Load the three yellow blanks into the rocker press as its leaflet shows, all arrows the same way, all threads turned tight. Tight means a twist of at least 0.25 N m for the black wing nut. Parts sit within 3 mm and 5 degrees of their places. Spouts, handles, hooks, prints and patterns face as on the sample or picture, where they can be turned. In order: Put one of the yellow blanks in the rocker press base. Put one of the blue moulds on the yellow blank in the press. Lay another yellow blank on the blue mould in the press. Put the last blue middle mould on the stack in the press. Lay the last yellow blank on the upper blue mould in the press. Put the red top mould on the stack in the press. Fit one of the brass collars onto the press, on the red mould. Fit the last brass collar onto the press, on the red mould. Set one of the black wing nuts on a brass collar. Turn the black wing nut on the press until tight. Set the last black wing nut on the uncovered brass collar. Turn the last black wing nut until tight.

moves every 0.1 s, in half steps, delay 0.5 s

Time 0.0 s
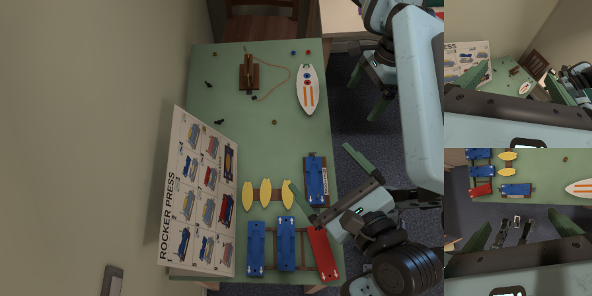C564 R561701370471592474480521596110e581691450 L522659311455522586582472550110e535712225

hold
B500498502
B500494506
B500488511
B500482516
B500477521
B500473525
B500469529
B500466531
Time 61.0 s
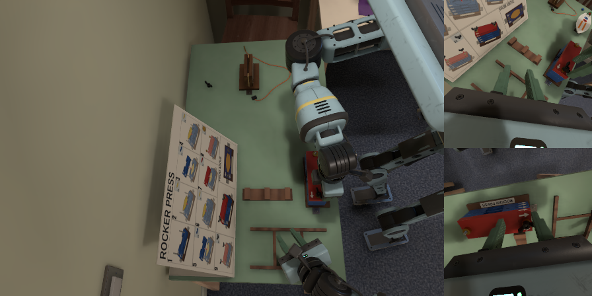C564 R539756332499600500505500400051e529697408 L510745297466561571590500543029e596704221

R535500522500474500500
R540500517500474500500
R538500500500474500500
R534500467500474500500
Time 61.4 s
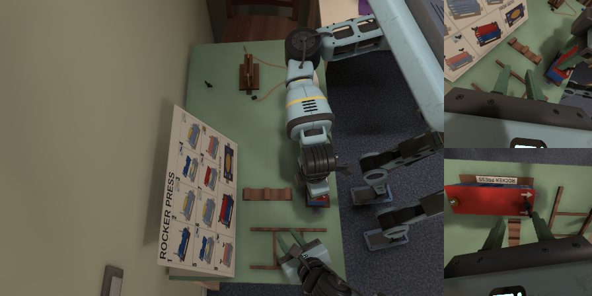C564 R529756335499600500525500403052e529697412 L510745297466561571590500543029e596704221

R520502453500480498500
R498502463
R492500476500498500500
R505500479
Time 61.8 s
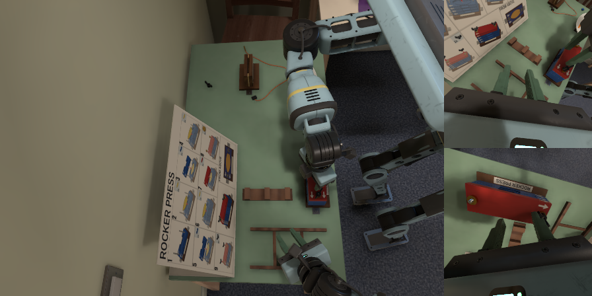C564 R534756341499600499542500409051e528697418 L510745297466561571590500543029e596704221

R508500477
R493500481
R484500487
hold
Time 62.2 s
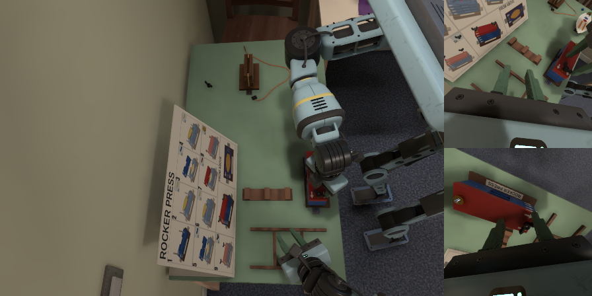C564 R538756334499600499554500416051e529697411 L510745297466561571590500543029e596704221

hold
hold
R500502502500502500500
R499502504500502500460
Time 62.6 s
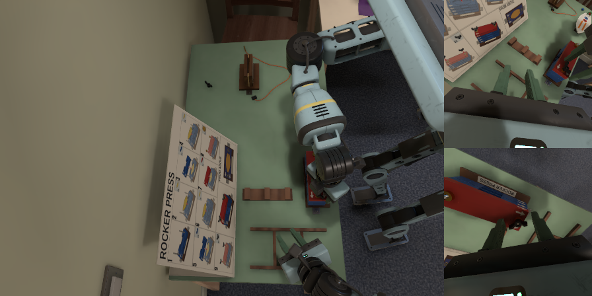C564 R537756329499600499555500416051e530697406 L510745297466561571590500543029e596704221

R500502502500500500460
R500500500500500500460
R500500500500500500490
R500500500500508500490
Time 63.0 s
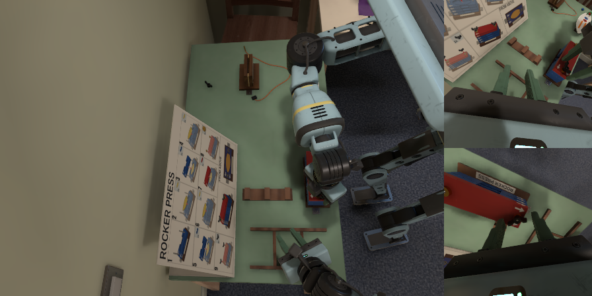C564 R536756329499600499554500416051e530697406 L510745297466561571590500543029e596704221

R500500500500546500490
R500500500500586500500
R500500500500604498500e500498500
R500500500500608498500
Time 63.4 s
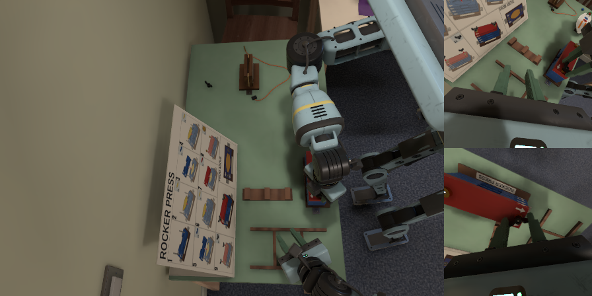C564 R536756329499600499554500416035e530697406 L510745297466561571590500543029e596704221

R498500502500610500500
R500500502500612500500
R500500502500612500500
R500500502500606500500
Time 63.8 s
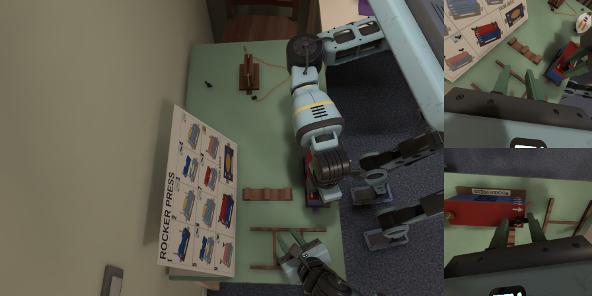C564 R536756329499600499514499401035e530698406 L510745297466561571590500543029e596704221

R500500500500500500500
hold
hold
hold
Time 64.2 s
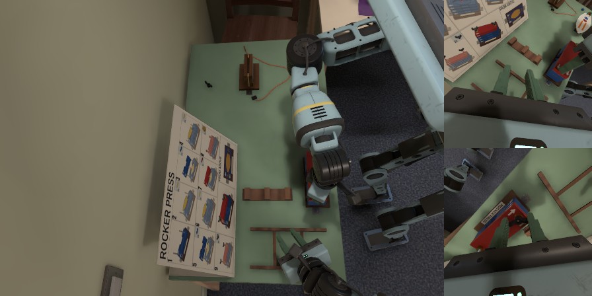C564 R536756329499600499438499421035e530698406 L510745297466561571590500543029e596704221

hold
R500500502500496500514
hold
hold
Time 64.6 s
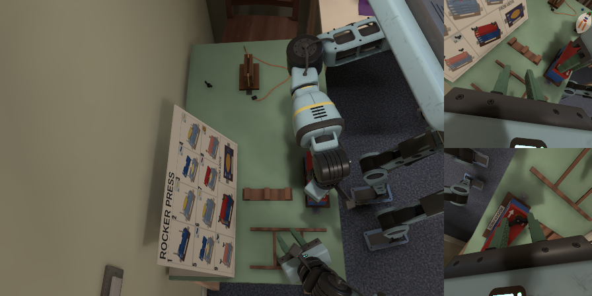C564 R536756329499600499429499429035e530699406 L510745298466561571590500543029e596704221

hold
hold
R492488511
R481468527
R465466551498508498500
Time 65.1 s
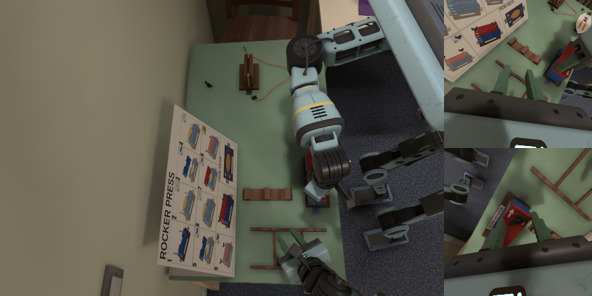C564 R536756329499600499430499428049e530699406 L510745298466561571590500543029e596704221

R448482573495522495500
R440500586493532493500
R439508587491534492500
R437510589491534494500
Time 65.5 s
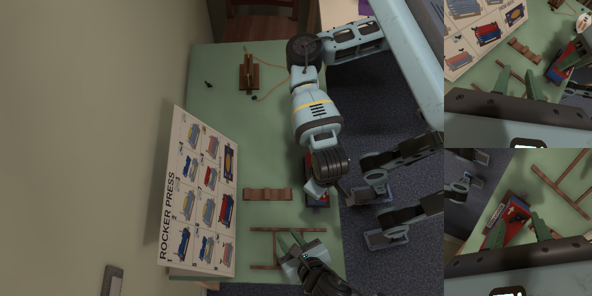C564 R535754331499600499431499428049e530698407 L510745297466561571590500543029e596704221

R437512589491534494500
R439514587493534495500
R437512587490534496500
R435512587490534496500e526504575
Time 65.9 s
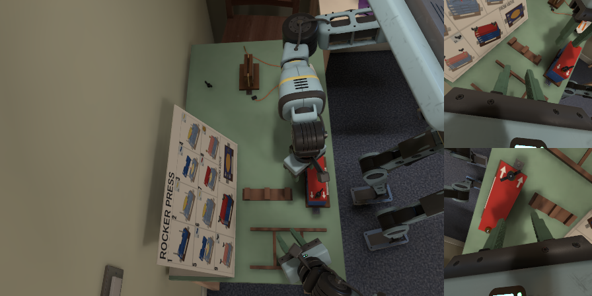C564 R524751346502600495419499441049e528697423 L510745298466561571590500543029e596704221

R435512589490534496500e528502567
R438512585490532498500e529502561
R435512587490532498500e530506555
R435512587490534498500
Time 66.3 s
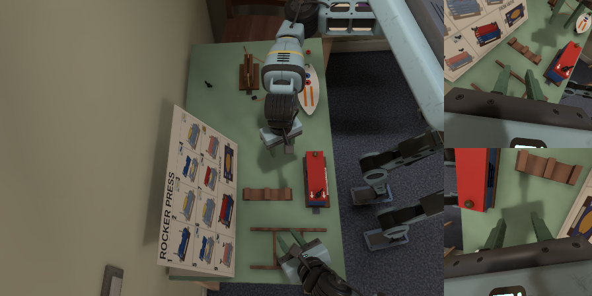C564 R511754366504599487407499463049e532700444 L510745297466561571590500543029e596704221

R435512587490534500500
R435512587489534502500
R433512589489534502500
R435512587489532502500
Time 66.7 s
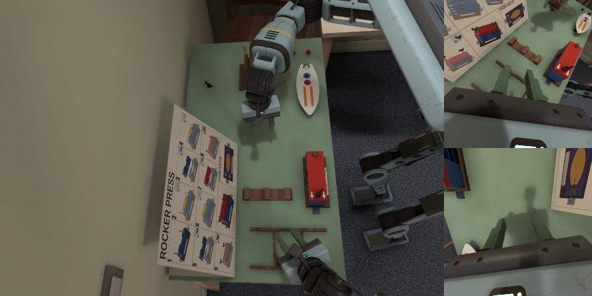C564 R496756385501598478401499488049e538701459 L510745297466561571590500543029e596704221

R435512589489532502500
R433512587491534505500
R433512589491534505500
R433512589491534505500
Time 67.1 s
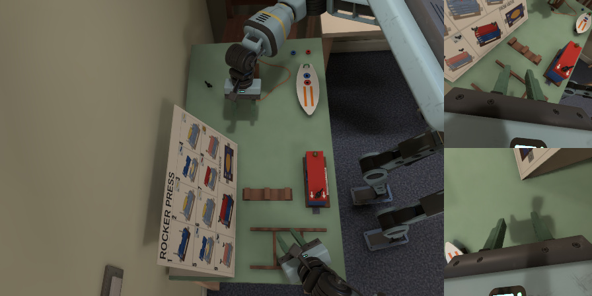C564 R482758404494595470401499514049e544703469 L510745297466561571590500543029e596704221

R433514589491534507500
R438522581493534507500
R446528568493534507500
R464524547495524505500
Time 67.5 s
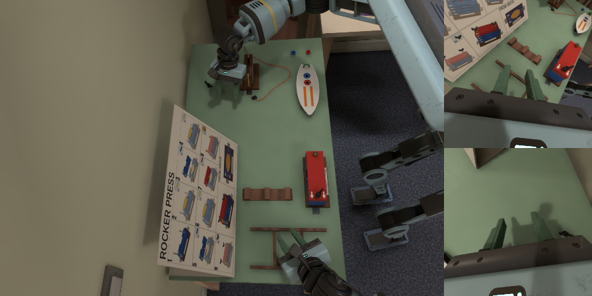C564 R468761423484592465408499538049e547705472 L510745297466561571590500543029e596704221

R485512520497510504500
hold
hold
hold
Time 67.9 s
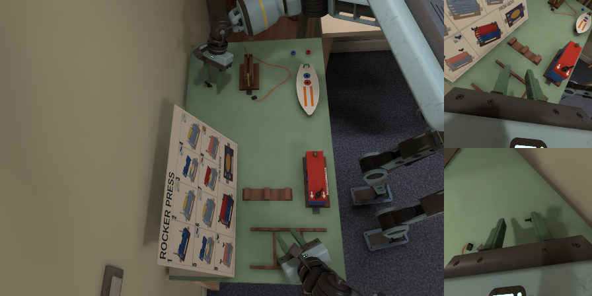C564 R454764442472589464420499560049e546708470 L510745297466561571590500543029e596704221

hold
hold
R498500498
hold
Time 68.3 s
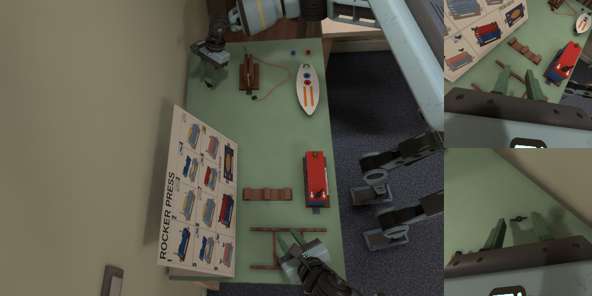C564 R451767446467588465425499566049e545710469 L510745297466561571590500543029e596704221

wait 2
R498512498500502500500
R499524496500504500500
R499530496
R498528498500502498500
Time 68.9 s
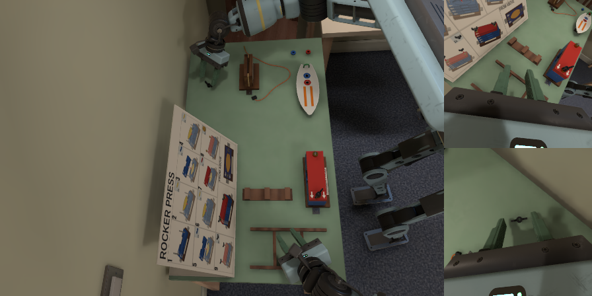C564 R451767446467588465425499566049e545710468 L510745297466561571590500543029e596704221

R498518498
hold
hold
hold
hold
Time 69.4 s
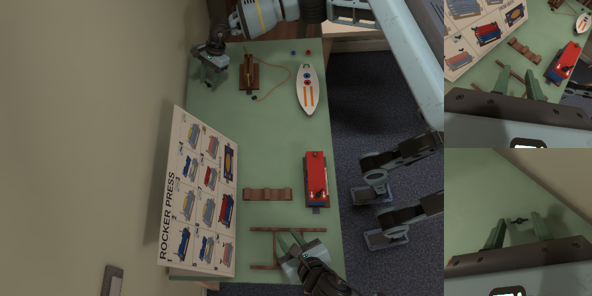C564 R450771445467588465426499568049e545711467 L510745297466561571590500543029e596704221

hold
R500500502
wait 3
R500500500500500500460
R500500500500500500460
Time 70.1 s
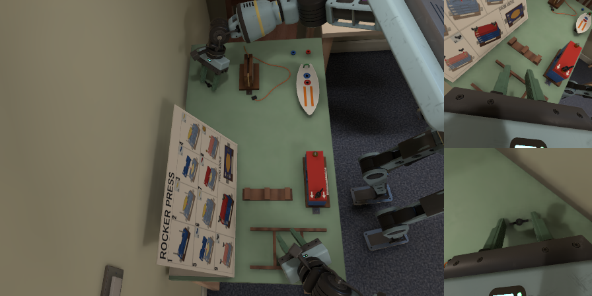C564 R450773445467588466427499568049e544712466 L510745297466561571590500543029e596704221

R500500500500500500460
R500500500500500500464
hold
hold
R502482498
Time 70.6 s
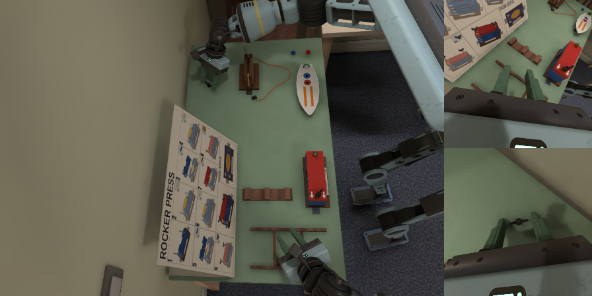C564 R450773445467588466427499568041e544712466 L510745297466561571590500543029e596704221

R505452495
R519430481500498500500e516464537
R539430462500492500500e527462547
R555442446498488500500
R567462434498486500500
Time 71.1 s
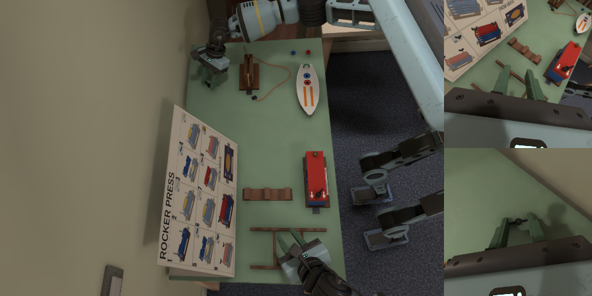C564 R450773445467588466427499568035e544712466 L510745297466561571590500543029e596704221

R574478429500486500500
R577488427500486500500
R577490425498486498500
R575492427498486498500
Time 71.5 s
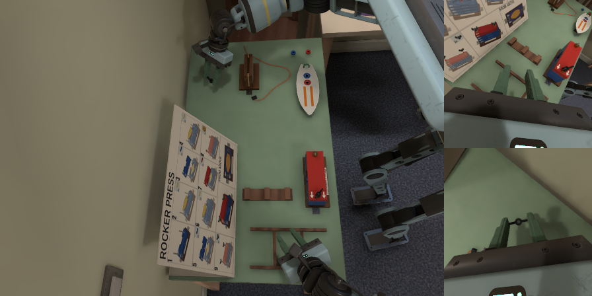C564 R456759439468588465424499565035e548706473 L510745297466561571590500543029e596704221

R575494427500486500500
R577494427500486500500
R577492427498486498500e503492505
R577492425498486498500
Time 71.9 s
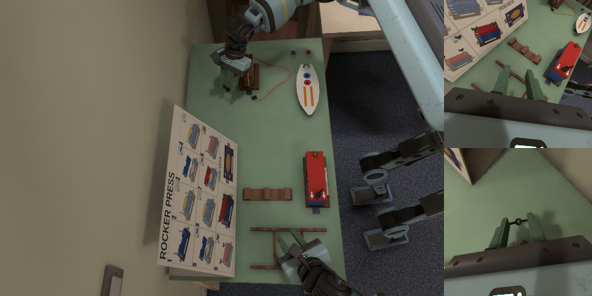C564 R472755424471588462418498557035e555703481 L510745297466561571590500543029e596704221

R575492427500486500500
R575492427500488500500
R575492427500488500500
R577492427500486500500
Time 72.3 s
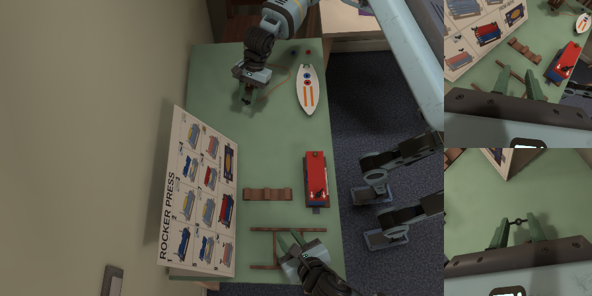C564 R489753408476588459413499549035e558703484 L510745297466561571590500543029e596704221

R577492427500486500500e472502471
R577492425498486498500e467500464
R575492427498486498500
R574494429500486500500
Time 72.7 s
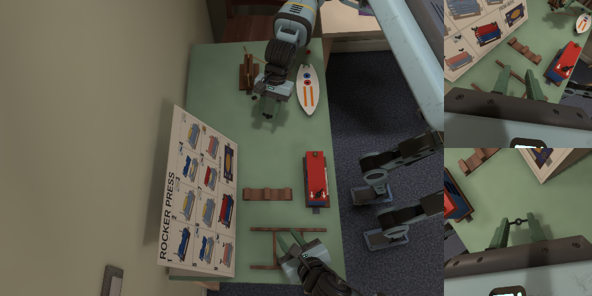C564 R505752392480588457408499540035e556703482 L510745297466561571590500543029e596704221

R572500433500486500500
R564506439500488500500
R545508457500490500500
R519504481
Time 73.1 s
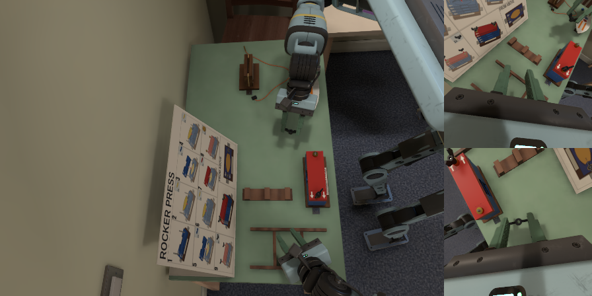C564 R522750376485588455405499530035e550703476 L510745297466561571590500543029e596704221

hold
hold
hold
R498506500
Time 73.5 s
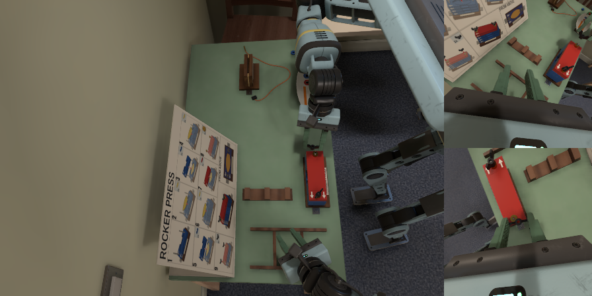C564 R536751362489588454402499521035e542707465 L510745297466561571590500543029e596704221

R498510498
R498510498
R498508500
R500508500
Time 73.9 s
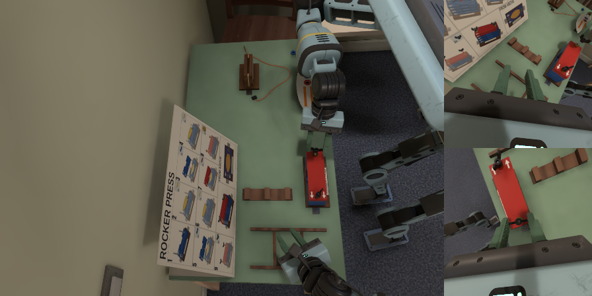C564 R537751361490588454402499520035e541708463 L510745298466561571590500543029e596704221

R500508500
hold
hold
R500502502
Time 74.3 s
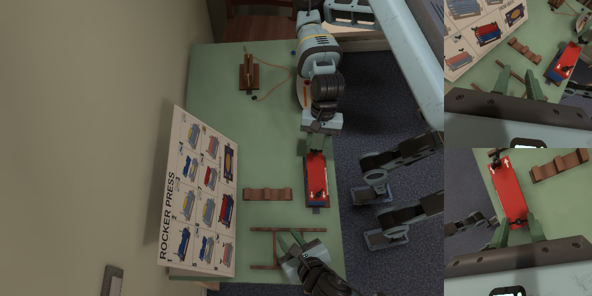C564 R537753361490588454402499520035e541708463 L510745297466561571590500543029e596704221

R498502502
R498500500
R498500498
R500500498
R502500498498500500500
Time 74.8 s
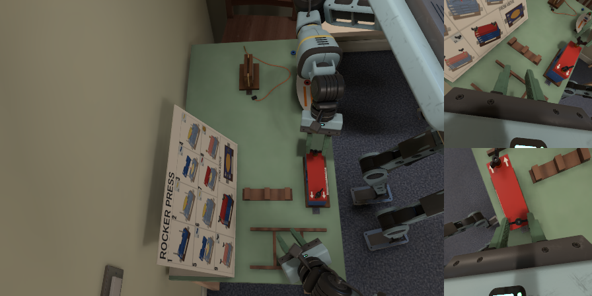C564 R537754361490588454402499520035e542709463 L510745297466561571590500543029e596704221

R502502500
hold
hold
R498502500
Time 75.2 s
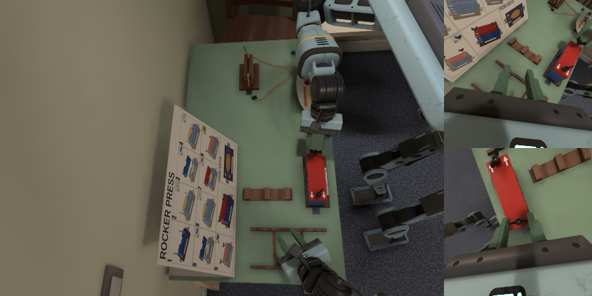C564 R537754361490588454402499520035e542709463 L510745298466561571590500543029e596704221

hold
hold
hold
R498498500500500500516
hold
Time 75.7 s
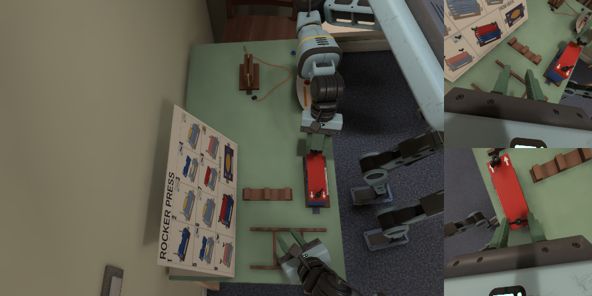C564 R537754361490588453402499520035e542710463 L510745297466561571590500543029e596704221

hold
hold
R504500511e504492511
R512500528e515488531
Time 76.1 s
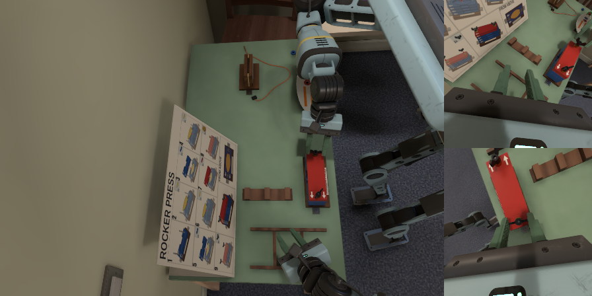C564 R537755361490588454402499520035e542710463 L510745297466561571590500543029e596704221

R536500530504498501500
R571502511516494499500
R569504487525492496500
R532504467527492494500
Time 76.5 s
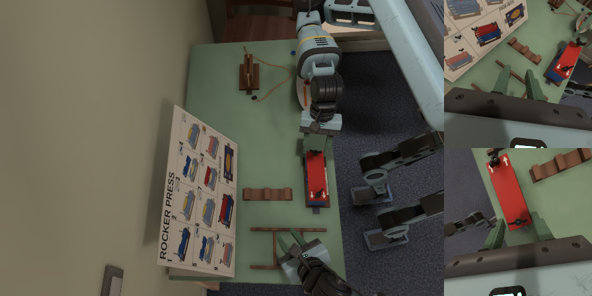C564 R537754361490588454402499520051e542710463 L510745297466561571590500543029e596704221

R503504456529492495500
R493502452529492497500
R480502462527492496500
R453502488527492496500
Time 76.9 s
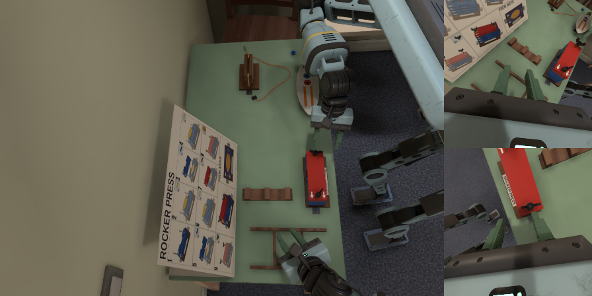C564 R547755365492591460401499517051e543708465 L510745298466561571590500543029e596704221

R449502516525490498500
R472502538522490500500e496476499
R494502550516492501500e501478520
R501500555508492501500e507488542
